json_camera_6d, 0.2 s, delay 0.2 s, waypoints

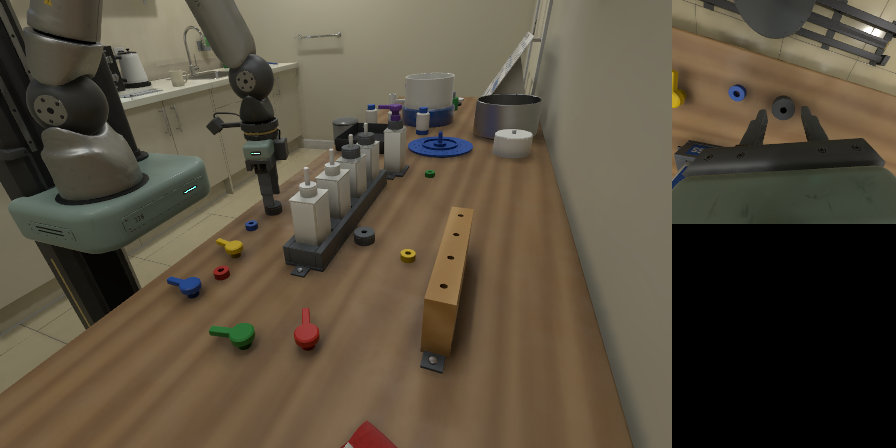R -133 -61 719, 6 87 50, 4 -50 87, 48. Base. Camera 330, -7 -87 -49
{"arm": {"position": [-0.133, -0.061, 0.719], "rotation": [-0.997, 0.037, 0.064, 0.037, -0.499, 0.866], "gripper": 0.048}, "base": [0.000, 0.000, 0.000]}

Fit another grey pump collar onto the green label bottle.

{"arm": {"position": [-0.133, -0.052, 0.724], "rotation": [-0.997, 0.036, 0.065, 0.038, -0.499, 0.866], "gripper": 0.048}, "base": [0.000, 0.000, 0.000]}
